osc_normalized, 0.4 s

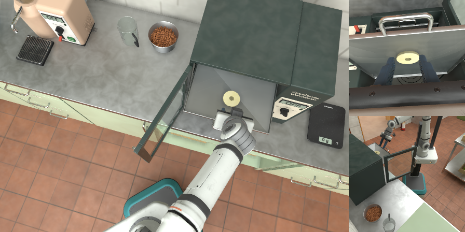R 303 -478 1256, 41 -41 -82, 71 71 0, 43. Camera 203 -190 2023, 23 -14 -96, -49 -87 1

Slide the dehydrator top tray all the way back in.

[-0.292, 0.296, -0.130, -0.233, -0.228, -0.010, 0.54]
